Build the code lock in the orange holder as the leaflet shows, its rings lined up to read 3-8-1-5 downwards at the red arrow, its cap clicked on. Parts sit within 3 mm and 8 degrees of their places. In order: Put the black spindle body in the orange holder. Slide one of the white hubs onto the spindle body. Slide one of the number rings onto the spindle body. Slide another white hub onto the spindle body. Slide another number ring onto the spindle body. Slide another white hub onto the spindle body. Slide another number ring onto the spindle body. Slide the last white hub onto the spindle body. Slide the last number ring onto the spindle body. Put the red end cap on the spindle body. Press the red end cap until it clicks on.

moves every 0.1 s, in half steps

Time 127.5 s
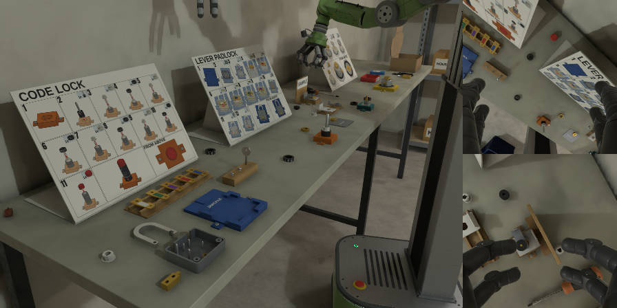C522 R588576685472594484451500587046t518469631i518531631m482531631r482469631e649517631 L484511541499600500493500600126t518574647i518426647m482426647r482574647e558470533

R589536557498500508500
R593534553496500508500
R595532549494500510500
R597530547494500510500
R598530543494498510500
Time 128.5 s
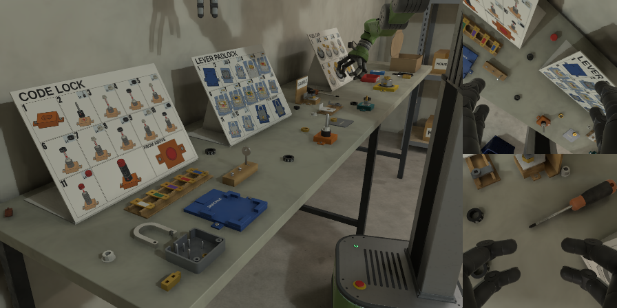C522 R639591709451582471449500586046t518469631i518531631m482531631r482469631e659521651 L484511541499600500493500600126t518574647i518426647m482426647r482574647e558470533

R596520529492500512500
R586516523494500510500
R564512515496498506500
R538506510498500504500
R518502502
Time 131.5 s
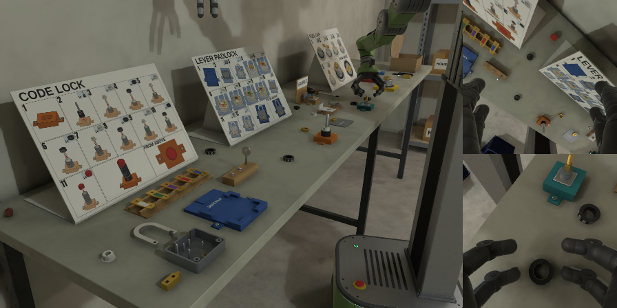C522 R656606681496579439400500507046t518469631i518531631m482531631r482469631e657526648 L484511542499600499493500600126t518574647i518426647m482426647r482574647e558470533

hold
hold
hold
R500506498t500502500i500497500m500497500r500503500
R498512498t500504500i500495500m500495500r500505500
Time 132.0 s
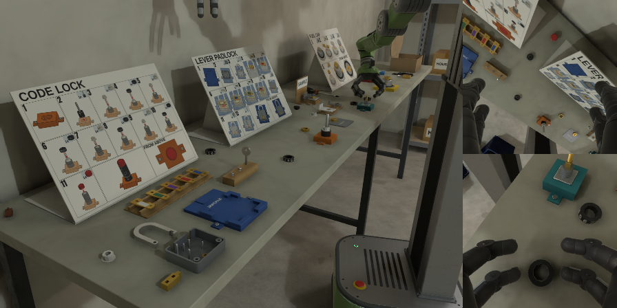C522 R655607681496580440400500508045t518469631i518530631m482531631r482470631e657526648 L484511541499600500493500600126t518574647i518426647m482426647r482574647e558470533

R500514498t500504500i500495500m500495500r500505500
R500512498t500505500i500495500m500495500r500505500
R500510498t500504500i500495500m500495500r500505500
Rt500503500i500495500m500495500r500505500
R502504498t500502500i500495500m500495500r500505500
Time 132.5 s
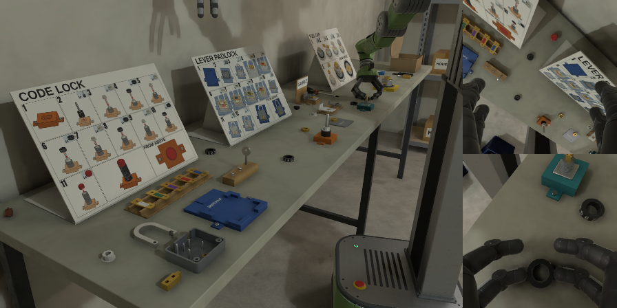C522 R655609681496580440400500508030t518476631i518522631m482523630r482477630e657528648 L484511541499600500493500600126t518574647i518426647m482426647r482574647e558470533

Rt500503500i500495500m500495500r500505500
Rt500503500i500495500m500501500r500499500
Rt500504500i500495500m500501500r500499500
Rt500504500i500495500
Rt500504500i500495500
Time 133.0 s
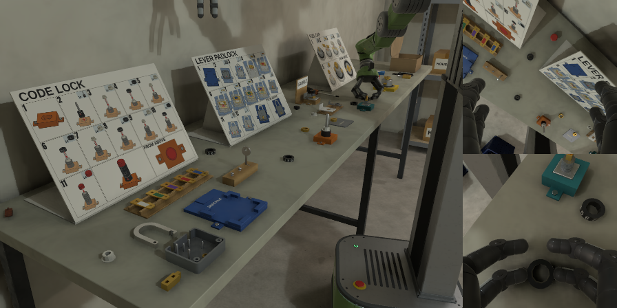C522 R655609681496580440400500508017t518481631i518515631m482523630r482478630e657528648 L484511541499600500493500600126t518574647i518426647m482426647r482574647e558470533

Rt500503500i500495500
Rt500503500i500495500
Rt500503500i500495500
Rt500503500i500495500
Rt500503500i500495500
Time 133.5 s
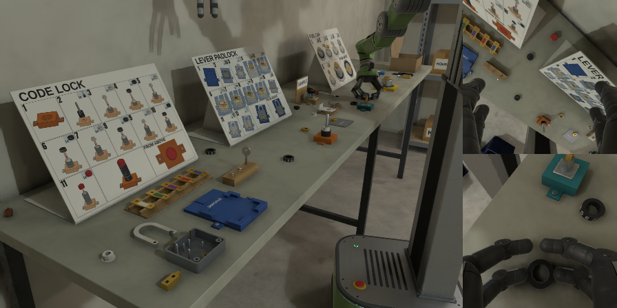C522 R655609681496580440400500508005t518486631i518507631m482523630r482478630e657528648 L484511541499600500493500600126t518574647i518426647m482426647r482574647e558470533

Rt500503500
Rt500503500
Rt500503500
Rt500503500
Rt500503500
Rt500503500
Rt500503499
Rt500503499i500499499
Rt500504499
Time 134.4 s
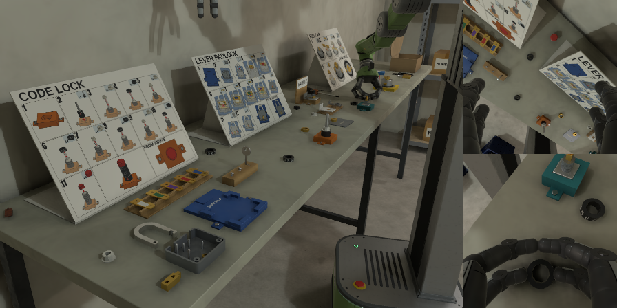C522 R655609681496580440400500508000t518493631i518506631m482523630r482478630e657528648 L484511541499600500493500600126t518574647i518426647m482426647r482574647e558470533

hold
Rt500499498i500496498m500499500r500501500
Rt500499498i500495497m500498500r500503500
R502496498t500500498
R502490498
R498482498
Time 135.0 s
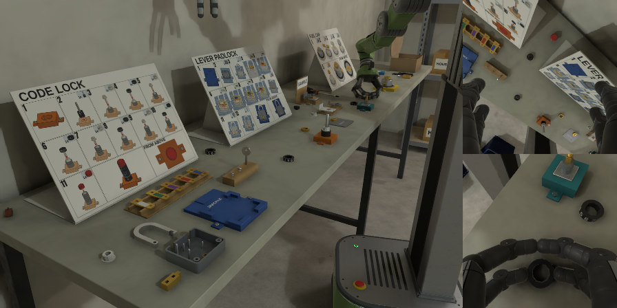C522 R655608681496580440400500508000t518491630i518504630m482523630r482478630e657527648 L484511542499600499493500600126t518574647i518426647m482426647r482574647e558470533

R492474494500498502500m500497499r500502499
R474468488504498500500
R454464480506500500500
R432462471508498500500
R414464465508498500500
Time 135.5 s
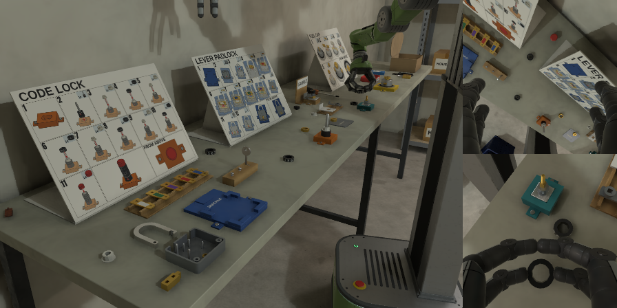C522 R643599676497583444400501506000t518491630i518504630m482523630r482478630e654523640 L484511541499600499493500600126t518574647i518426647m482426647r482574647e558470533

R406468459506498500500e488486458
R406470457504498502500
R405474453500496502500
R407478449494496502500
R409482443492498502500
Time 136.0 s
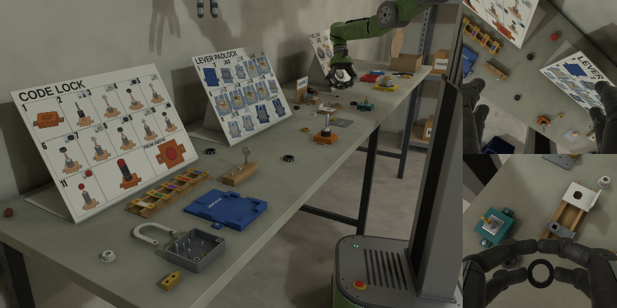C522 R618592664500584446400501502000t518491630i518504630m482523630r482478630e651518632 L484511541499600500493500600126t518574647i518426647m482426647r482574647e558470533

R411484437492498502500
R415488433490498504500
R419490429
R421490427494500502500t500501499
R425492423
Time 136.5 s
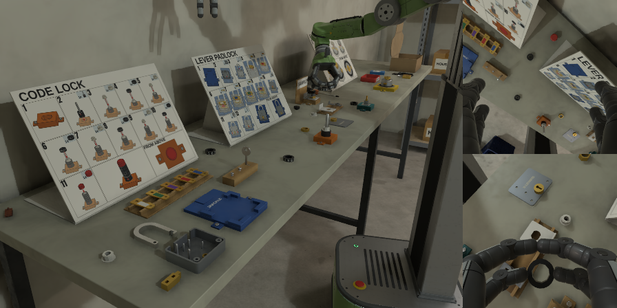C522 R595590645501581441400501500000t518491630i518504630m482523630r482478630e648516630 L484511541499600500493500600126t518574647i518426647m482426647r482574647e558470533

R427494421496502502500
R431494417
R433494415498504502500
R437494413498508502500
R441494409498510502500
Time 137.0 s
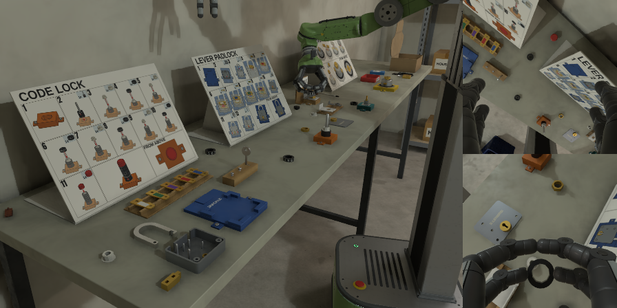C522 R579588625499580441400501503000t518491630i518504630m482523630r482478630e645516627 L484511541499600500493500600126t518574647i518426647m482426647r482574647e558470533

R445494405500514502500
R457492404502522502500
R471488402502530502500
R483486408500536502500
R491484418500538502500
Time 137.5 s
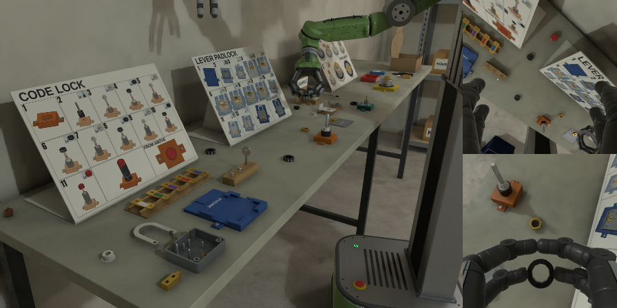C522 R568586599487582444403501524000t518491630i518504630m482523630r482478630e651515622 L484511541499600500493500600126t518574647i518426647m482426647r482574647e558470533

R497484426500538502500
R497484430500538502500i500498498
R497486434498538502500
R499488436498538502500i500498499
R503488438500540500500
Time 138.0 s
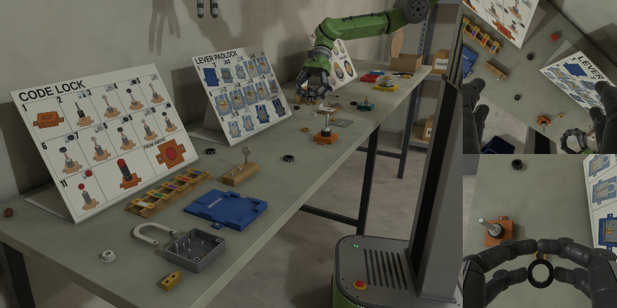C522 R566582581468582452417500555000t518491630i518504630m482523630r482478630e661513622 L484511541499600500493500600126t518574647i518426647m482426647r482574647e558470533

R505490440500538500500
R507492440500538500500
R511492440500538502500
R515494444498538504500
R519496448496536504500
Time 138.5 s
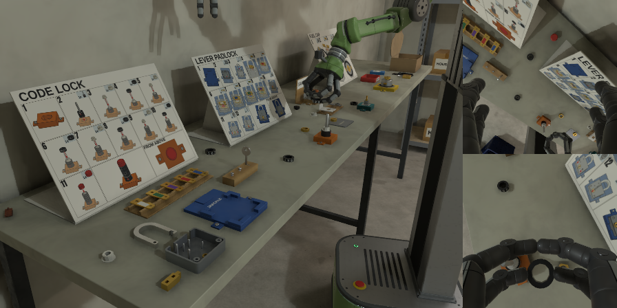C522 R568580565453582467441499581000t518491630i518504630m482523630r482478630e662512625 L484511541499600500493500600126t518574647i518426647m482426647r482574647e558470533

R521498452496534504500
R522500458498532504500
R520504464498526504500
R516510470498522502500
R514522480498516500500
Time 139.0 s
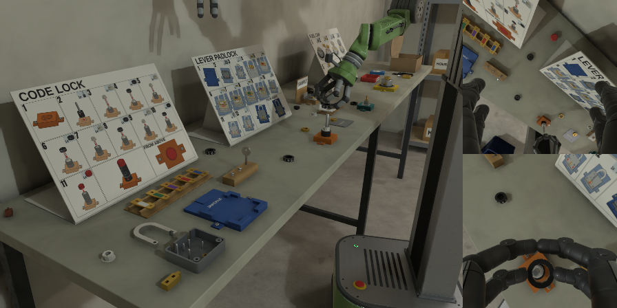C522 R573582554443580480466500594000t518491630i518504630m482523630r482478630e658513624 L484511541499600500493500600126t518574647i518426647m482426647r482574647e558470533

R510530488498510502500
R506538496
R504544500
R502544502
R502540502
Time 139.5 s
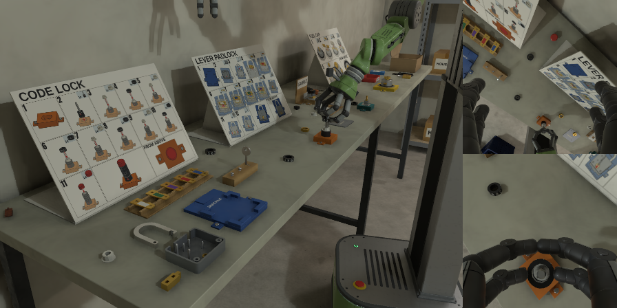C522 R573593553442579481469500595000t518491630i518504630m482523630r482478630e656518622 L484511541499600500493500600126t518574647i518426647m482426647r482574647e558470533

R502530500
R504518500
R504508500
hold
hold
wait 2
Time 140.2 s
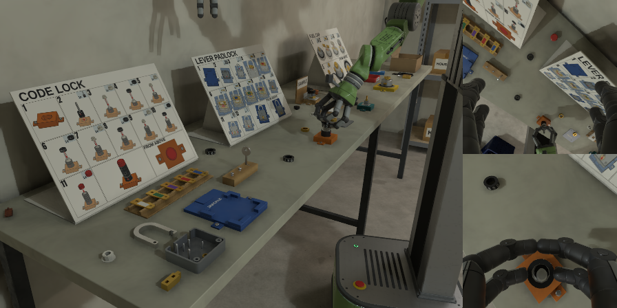C522 R573597553442579481469500595000t518491630i518504630m482523630r482478630e656519621 L484511541499600500493500600126t518574647i518426647m482426647r482574647e558470533

R502500502500502500500
R502502502
R500502502
hold
R502500500
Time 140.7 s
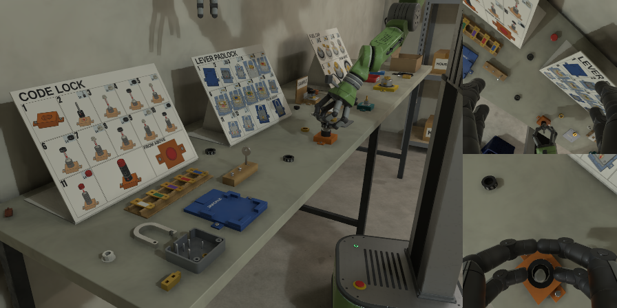C522 R573597554442579481470500595000t518491630i518504630m482523630r482478630e656520621 L484511541499600500493500600126t518574647i518426647m482426647r482574647e558470533

R504502500
hold
R502500502
R502504502
R502508502
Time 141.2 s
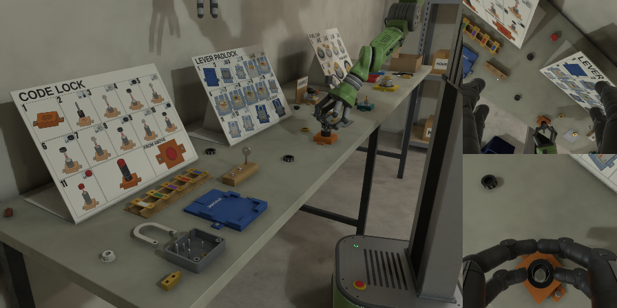C522 R573598554442579481470500595000t518491630i518504630m482523630r482478630e656520621 L484511541499600500493500600126t518574647i518426647m482426647r482574647e558470533

R502508500
R502508500
R504506500
hold
hold
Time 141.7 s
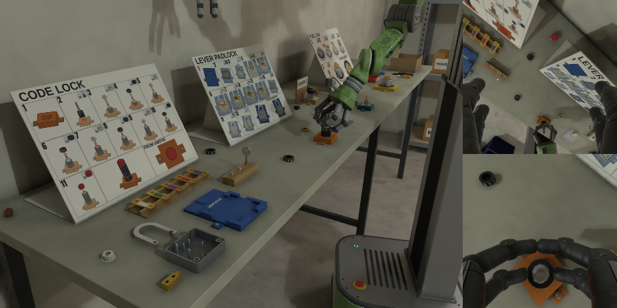C522 R573600554442579482469500595000t518491630i518504630m482523630r482478630e655521620 L484511541499600500493500600126t518574647i518426647m482426647r482574647e558470533

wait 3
Rt500501500i500498499m500498499
Rt500494501i500507501m500501500r500499500
Rt500485502i500519501m500504500r500495500
Rt500481502i500523501m500505501r500494501
Ri500518500m500505501
Rr500497500
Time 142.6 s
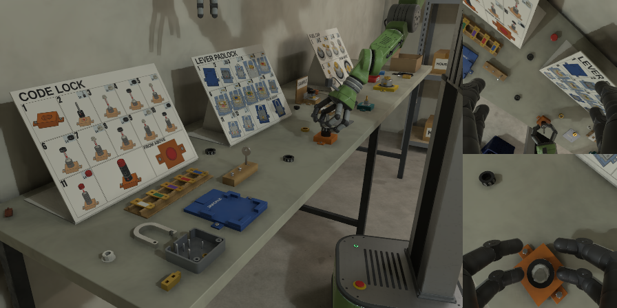C522 R573600554442579481469500595036t518473632i518525631m482527631r482473631e655521620 L484511541499600500493500600126t518574647i518426647m482426647r482574647e558470533

Rm500501500
Rt500500499
Rt500501498
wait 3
R502488500i500499500m500499500
R502474500t500503499i500495498m500496498r500504499
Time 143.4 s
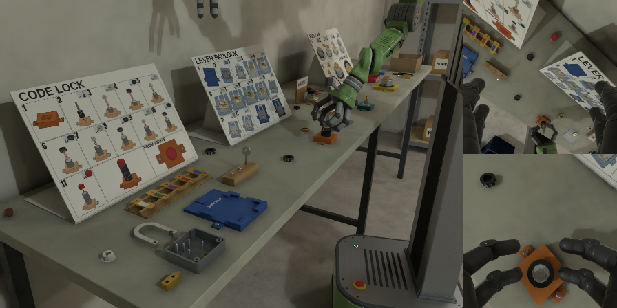C522 R573598553442579481470500595041t518472630i518528631m482528631r482472630e655520620 L484511541499600500493500600126t518574647i518426647m482426647r482574647e558470533

R502454502t500502500i500498500m500498500r500502500e508492510
R502438502t500502500i500497499m500497499r500503499e510498514
R500430504502504498500t500504499i500494498m500494498r500506498
R498432510502506494500t500499500i500499500m500499500r500501500
R490442524502510490500t500499500i500502501m500502501r500498501
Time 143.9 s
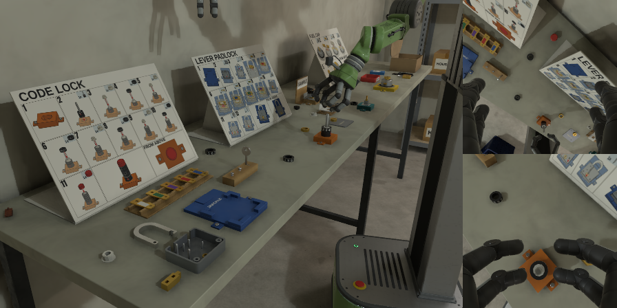C522 R573582555444581483472500596032t518475630i518523629m482523629r482476629e658517623 L484511541499600500493500600126t518574647i518426647m482426647r482574647e558470533

R482454542504514488500t500498501r500497502
R475464566504518486500
R467472586504520482500
R465480598504522480500
R465486602504522480500
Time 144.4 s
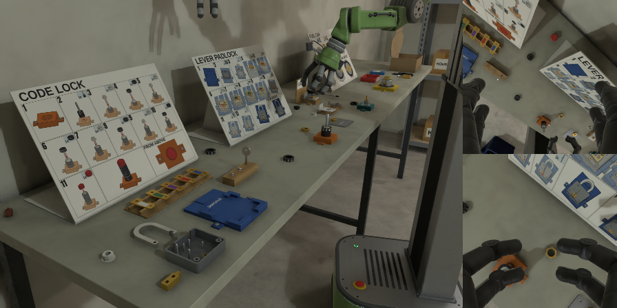C522 R565575576455589494489501599036t518474631i518526630m482526630r482474631e658513622 L484511541499600500493500600126t518574647i518426647m482426647r482574647e558470533

R471488604504522482500
R477488606504522482500
R483488608502522482500
R487488610500522482500
R493488610500522482500
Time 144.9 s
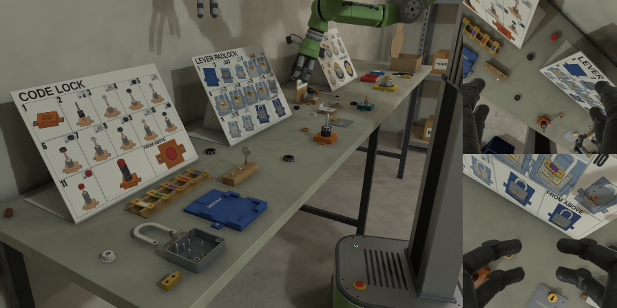C522 R560572605471596501508501600036t518474631i518526630m482526630r482474631e654513621 L484511541499600500493500600126t518574647i518426647m482426647r482574647e558470533

R497488608500522484500
R499488608500520484500
R501488610500520486500
R503488610500520486500
R505488608498520488500
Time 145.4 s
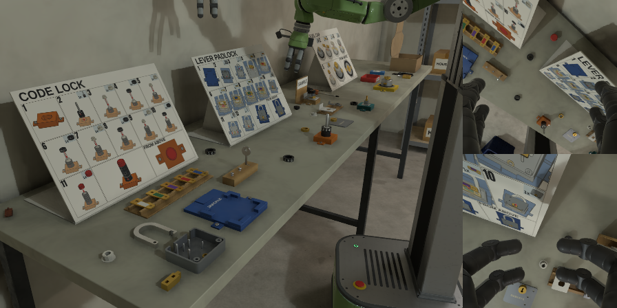C522 R560569634484599503527501596036t518474631i518526630m482526630r482474631e647512622 L484511541499600500493500600126t518574647i518426647m482426647r482574647e558470533

R507488608498520488500
R509488610498520490500
R511490610500520490500
R513492608500518490500
R513494608498518492500
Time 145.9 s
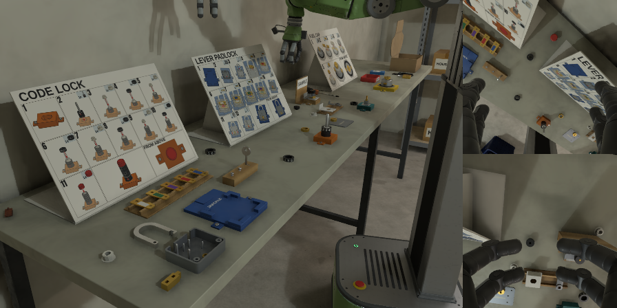C522 R562567663494600502543501590036t518474631i518526630m482526630r482474631e637509629 L484511541499600500493500600126t518574647i518426647m482426647r482574647e558470533

R515496608498518494500
R521502606500518494500
R527508604500518496500
R533518594500516496500
R537530580500514496500
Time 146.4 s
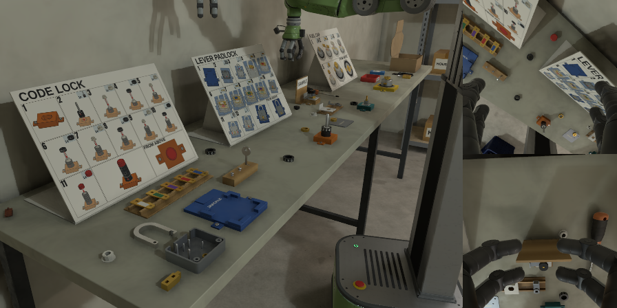C522 R568570690500600500557500582036t518474631i518526630m482526630r482474631e630507641 L484511541499600500493500600126t518574647i518426647m482426647r482574647e558470533

R541546562500514498500
R541562548500514498500
R536582536500516498500
R528596528502516498500
R520604518502514498500
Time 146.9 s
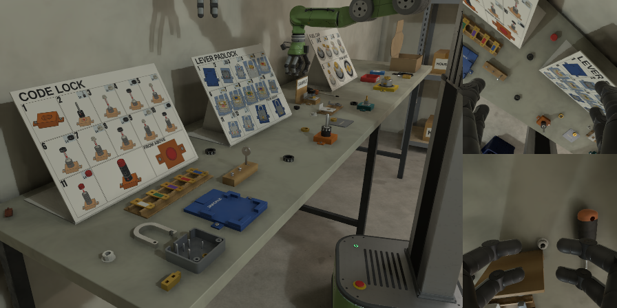C522 R577587701502600498567500574036t518474631i518526630m482526630r482474631e630513648 L484511541499600500493500600126t518574647i518426647m482426647r482574647e558470533

R512602510502514500500
R508586502502510500500
R504566498502506500500
R502542496
R502524496
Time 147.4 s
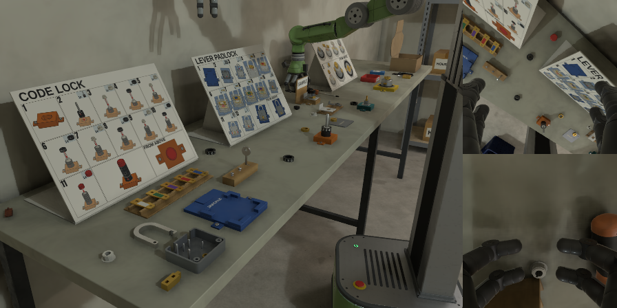C522 R579608703503600497572500569036t518474631i518526630m482526630r482474631e628520651 L484511542499600500493500600126t518574647i518426647m482426647r482574647e558470533

R500510498
R500502498
R502498498500500502500
R502498498
hold
R502498498
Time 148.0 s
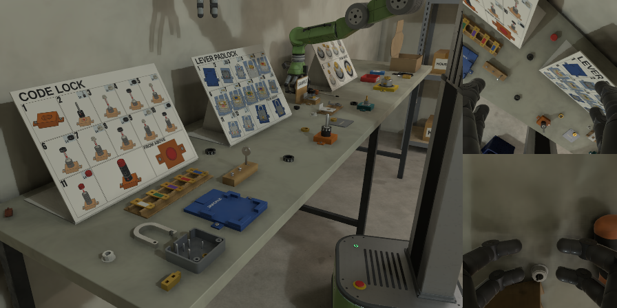C522 R579609703502600498572500569036t518474631i518526630m482526630r482474631e628520651 L484511541499600500493500600126t518574647i518426647m482426647r482574647e558470533

R504502494
R508506490
R510506488
R512508486
R512508488
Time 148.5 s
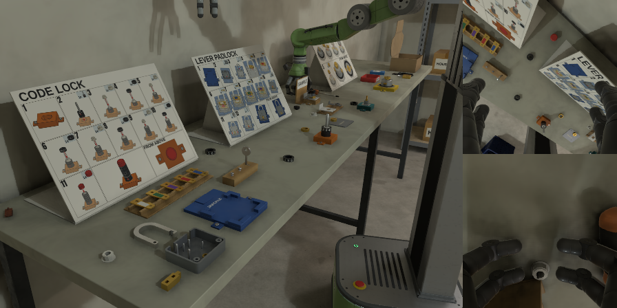C522 R580611700502600498572500569036t518474631i518526630m482526630r482474631e630521649 L484511541499600500493500600126t518574647i518426647m482426647r482574647e558470533

R510506490
hold
hold
hold
R502502498t500507500i500495500m500495500r500505500
R502504498
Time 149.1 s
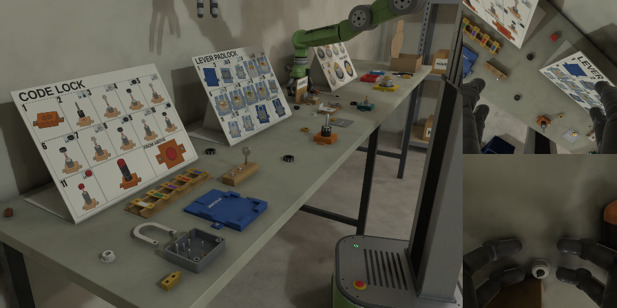C522 R581612699502600498572500569034t518475631i518525630m482525630r482475631e630522648 L484511541499600500493500600126t518574647i518426647m482426647r482574647e558470533

R502504498i500495500m500495500r500505500
R502504498i500495500m500495500r500505500
Rt500501500i500495500m500495500r500505500
Rt500501500i500495500m500495500r500505500
Rt500502500i500496500m500495500r500505499
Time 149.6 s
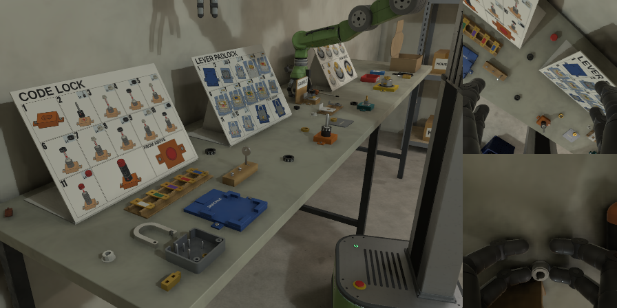C522 R581613699502600498572500569021t518481630i518518630m482518630r482482631e630522648 L484511541499600500493500600126t518574647i518426647m482426647r482574647e558470533

Rt500503500i500496500m500500501r500501499
Rt500504501i500496501
Ri500496501
Rt500504500i500495500m500500499
Rt500504500i500495500
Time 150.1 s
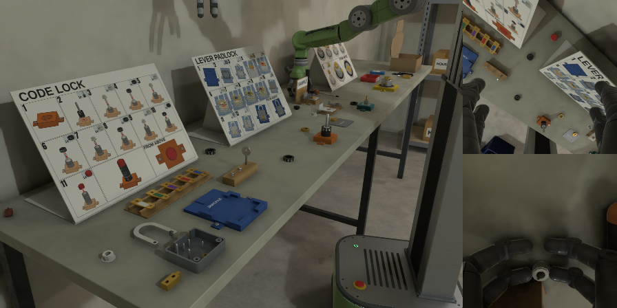C522 R581613699502600498572500569009t518486631i518511631m482517631r482483630e630522648 L484511541499600500493500600126t518574647i518426647m482426647r482574647e558470533

Ri500495500
Rt500503500i500495500
Rt500503500
hold
Rt500503500
hold
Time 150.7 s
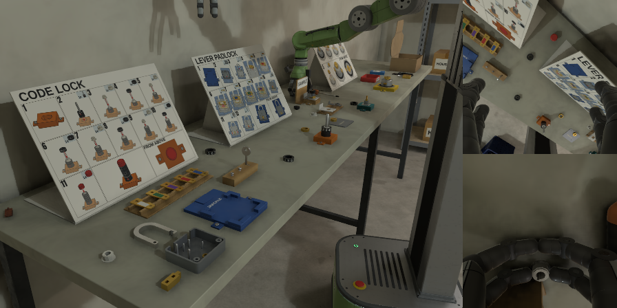C522 R581613699502600498572500569000t518492630i518505630m482518630r482483630e630522648 L484511541499600500493500600126t518574647i518426647m482426647r482574647e558470533

Rt500503500
Rt500503500
Rt500503500
R504502500t500500499i500496498m500496499r500504499
R504502500t500503497i500492496m500492497r500508497
Rt500505496i500490494m500489495r500511495
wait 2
R500496500
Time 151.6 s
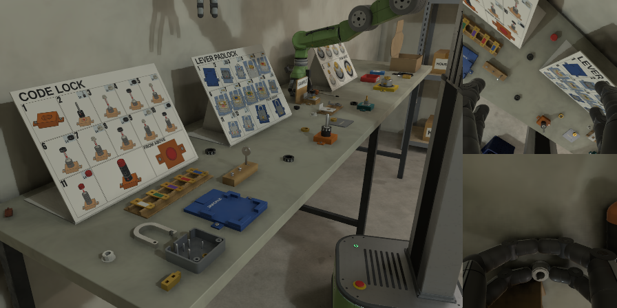C522 R581613699502600498572500569000t518493630i518504630m482517631r482483631e630522648 L484511541499600500493500600126t518574647i518426647m482426647r482574647e558470533

R498492504
R492482508
R490472510
R490460510
R490450508
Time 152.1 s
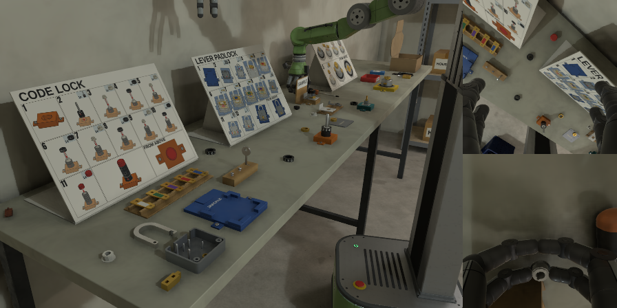C522 R579607701502600498572500569000t518493630i518504630m482517631r482483631e629520650 L484511541499600500493500600126t518574647i518426647m482426647r482574647e558470533

R488434504500496500500
R486418500500492500500
R482408488500490500500t500503498i500494496m500492496r500508496
R480410476500488498500t500500499i500499499m500497498r500503498
R480426458498486498500t500499499
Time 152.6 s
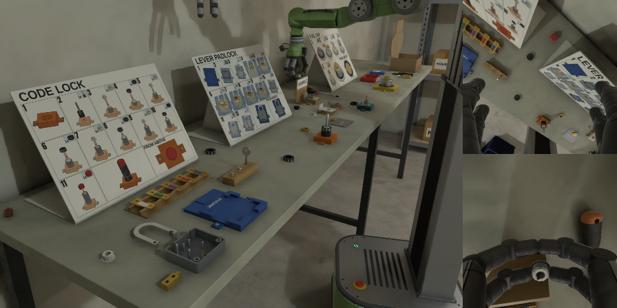C522 R575589701502600499568500573000t518493630i518504630m482517631r482483631e629512648 L484511541499600500493500600126t518574647i518426647m482426647r482574647e558470533

R479442444498484500500
R481460424498480500500i500499499m500497499r500503499
R483474408498478498500t500501500e512506458 Le496498500
R489488396498478498500
R493496394498478500500
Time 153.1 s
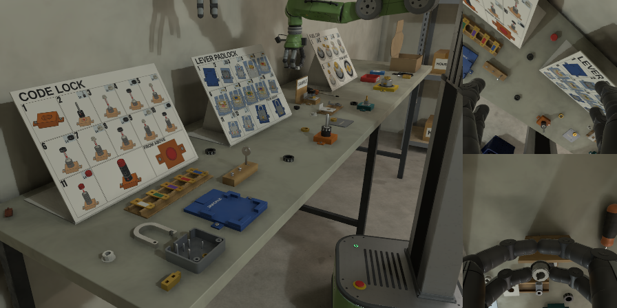C522 R570577679503600499553499585000t518491630i518505629m482517631r482483630e633511637 L484511541500600500493500600126t518574647i518426647m482426647r482574647e558470533

R495504392498478500500
R497510390498478500500t500502500i500498500
R501514392498478500500
R503518392498480500500i500498499
R503520392498480500500
